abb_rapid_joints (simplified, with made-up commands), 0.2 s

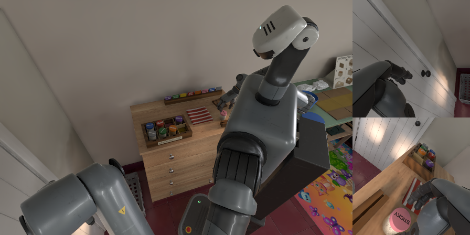R joints -51 34 34 116 90 -72 -76, 195 -488 92, 0 1 -100, 72 70 0, 57, tips 16 10 124, 27 84 125, 6 83 125, -13 40 67. L joints -11 60 49 133 76 -101 17, 397 457 457, 0 0 -100, -100 0 0, 96, tips 17 13 122, 29 -106 123, 6 -107 125, -18 -107 121. Torso joints 927. Base. Camera 116 473 920, 30 -63 -72, -89 -45 2
T_ROB_R: MoveAbsJ [-51.3,34.1,34.1,116.3,89.5,-72.1,-75.9], v10, fine, tool0;
T_ROB_R: g_MoveTo 57.3;
T_ROB_R: Set_thumb [16.2,9.7,123.8];
T_ROB_R: Set_index [26.9,83.6,125.2];
T_ROB_R: Set_middle [5.6,83.4,124.9];
T_ROB_R: Set_ring [-13.1,40.3,66.6];
T_ROB_L: MoveAbsJ [-10.8,60.3,48.8,132.8,75.8,-100.7,16.9], v10, fine, tool0;
T_ROB_L: g_MoveTo 96.0;
T_ROB_L: Set_thumb [16.8,12.6,122.0];
T_ROB_L: Set_index [29.1,-106.0,123.5];
T_ROB_L: Set_middle [5.6,-106.9,124.6];
T_ROB_L: Set_ring [-18.0,-107.0,121.0];
Set_torso [927.0];
Set_base [0.0,0.0,0.0];

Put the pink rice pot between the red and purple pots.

T_ROB_R: MoveAbsJ [-51.0,34.2,33.8,115.9,89.3,-72.0,-76.0], v20, fine, tool0;
T_ROB_R: g_MoveTo 57.7;
T_ROB_R: Set_thumb [16.3,9.9,123.9];
T_ROB_R: Set_index [27.1,83.8,125.2];
T_ROB_R: Set_middle [5.6,83.6,124.9];
T_ROB_R: Set_ring [-13.2,40.3,66.7];
T_ROB_L: MoveAbsJ [-10.8,60.3,48.8,132.9,75.8,-100.8,16.9], v10, fine, tool0;
